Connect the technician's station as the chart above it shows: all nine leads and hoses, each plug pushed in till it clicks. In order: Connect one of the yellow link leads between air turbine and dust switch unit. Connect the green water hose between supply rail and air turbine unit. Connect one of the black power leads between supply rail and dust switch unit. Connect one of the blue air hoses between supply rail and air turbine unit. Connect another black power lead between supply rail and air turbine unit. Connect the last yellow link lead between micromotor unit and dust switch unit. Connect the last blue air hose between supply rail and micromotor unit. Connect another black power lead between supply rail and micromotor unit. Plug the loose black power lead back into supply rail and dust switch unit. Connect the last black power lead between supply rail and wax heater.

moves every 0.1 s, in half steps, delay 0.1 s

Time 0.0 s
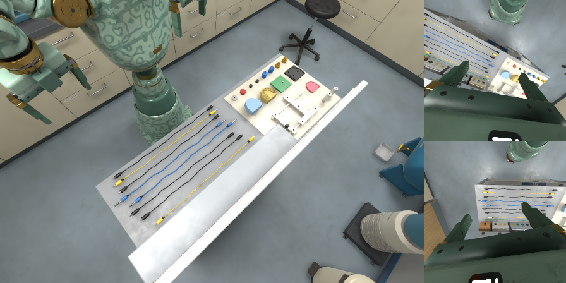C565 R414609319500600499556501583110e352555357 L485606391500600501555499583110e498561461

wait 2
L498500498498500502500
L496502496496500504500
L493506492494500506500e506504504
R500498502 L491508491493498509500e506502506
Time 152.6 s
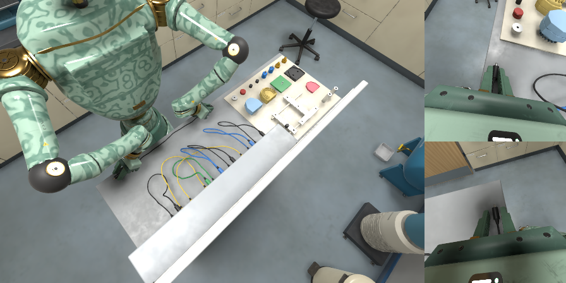C565 R406714301446569452434501575016e399635282 L504714389553570548567500426013e522630391

hold
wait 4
L500498502
hold
L498500502
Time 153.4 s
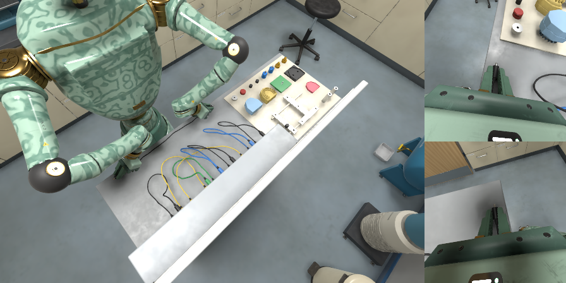C565 R406714301446569452434501575012e399635282 L504714389553570548567500426013e523630392

hold
hold
R502490502 L498490496
R506480504500498500500 L497480492
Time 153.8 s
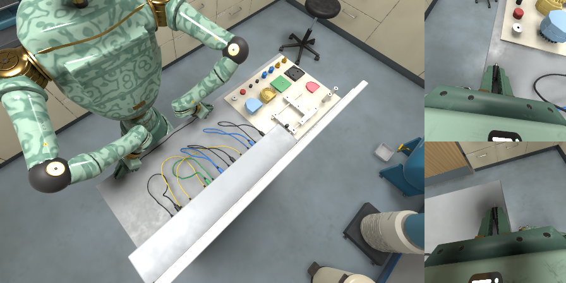C565 R407713301446569452434501575012e399635282 L503714389553570548567500426013e522630391

R514466499498496500500 L492466479498504498500
R517456491498492498500 L487456465496510496500
R516450475496482496500 L482448447491518493500
R513450461494474494500 L477450432487526489500
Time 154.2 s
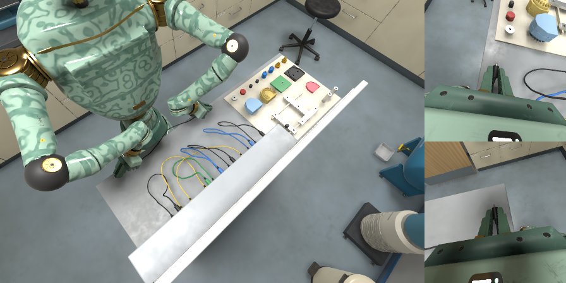C565 R410705299451569447429503570012e400627281 L501705382558570541562495421013e519622386

R515454453491470493500e467468482 L472452422483530489500e460466447
R514460449491468491500 L470454416481534489500e458468453
R516468451493466490500 L470456414481534489500e459470457
R519472452493466490500 L467460410481534489500
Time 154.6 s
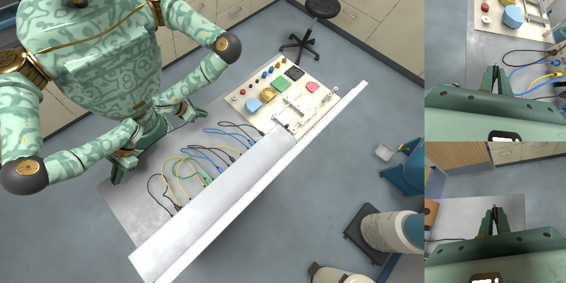C565 R413697289469569435415511552012e391622277 L495696365570569518541481411013e511615375

R521480454493466488500 L465464408479534492500
R523486456493466488500 L463468406479534493500
R525494460495466488500 L461470403478534496500e472500478
R527498460497466488500 L459472401478534498500e483510485
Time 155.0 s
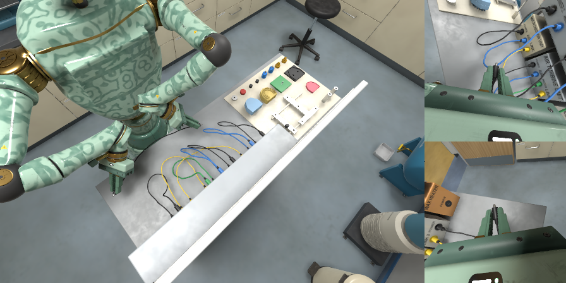C565 R418694280490568427407519530012e377626273 L488689345575566490518466408013e503612369

R525500462497466488500 L458474399478534498500e485520487
R527500464497464486500 L456474397478534498500e491526491
R529500464497464486500 L454474393478536500500
R530498466499464488500 L454474395478536502500
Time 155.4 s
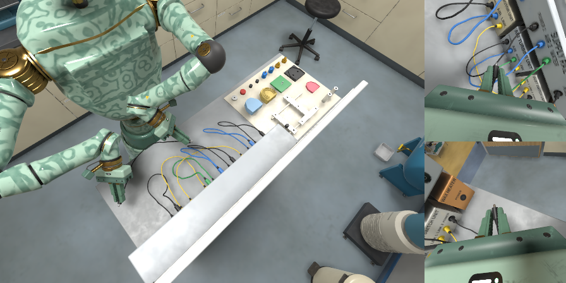C565 R423694271514566426404528506012e362629273 L478683324570561463495452412013e500617366

R530498468501464488500 L454474395478536504500
R530498468503462486500 L454474393478536504500
R530500468503462488500 L454476393478534506500
R530500470503464488500 L452478391479534508500
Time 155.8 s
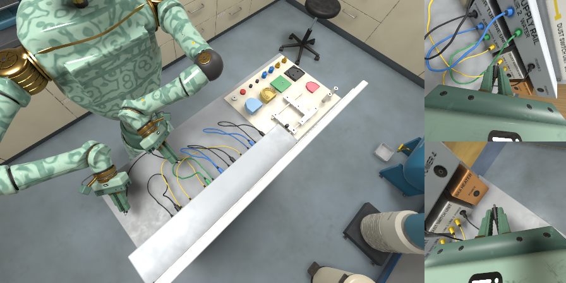C565 R429693264538564433408536482012e350626274 L468678301557556439477440424013e498624365

R532504470503464488500 L452480389479536510500
R534510469505464488500 L452482389479538510500e483496489
R534518469507464487500 L452486389479538512500e477494486
R534524471507464489500 L452488389481536511500
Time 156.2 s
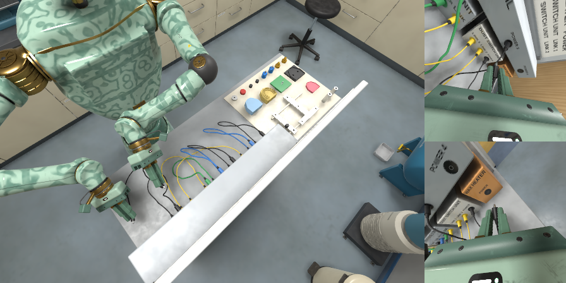C565 R436695257558561446419544462012e344624275 L458674278536548420464428441013e493624362

R534532471507464489500 L452494387483536513500
R534536473507466491500 L454496391483534513500
R534536471508472493500 L465500402485530513500
R534532471506478494500 L480504419489522511500
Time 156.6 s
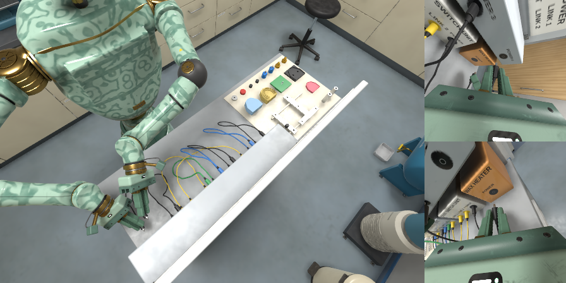C565 R443702251572559464432550446012e346627275 L449673255513540409459419458013e484627358

R530524474504488496500 L500508444494514506500
R523516480 L512508467
R513506489 L513506485
R506502498
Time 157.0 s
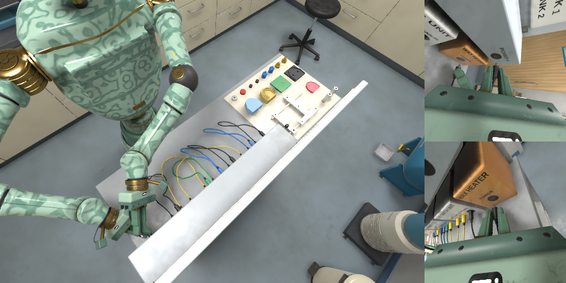C565 R448705246575558469436552443012e350630274 L449675247506538408459417463013e479629357

R500500500500500500500
R500500500
hold
hold
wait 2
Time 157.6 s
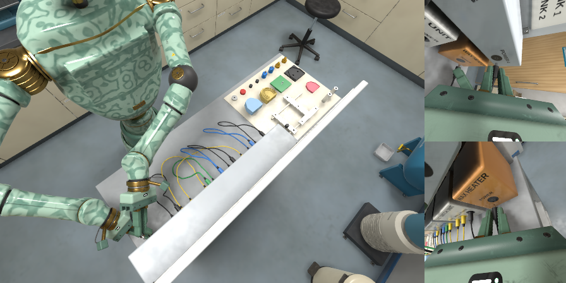C565 R448706246575558469436552443012e351630274 L450675247506538408459417463013e479630357

L500500500
R498498502
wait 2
R500500502
hold
R504498498502498500500 L502500500500502500500
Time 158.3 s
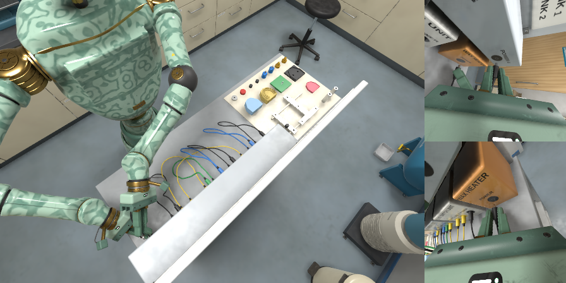C565 R448706246575558469436552443012e351631274 L450675247506538408459417463013e479630357

R509498491502494500500 L508502493500504498500
R515498485502494500500 L513502487500504498500
R519500483 L515502483
R519498483 L517500483
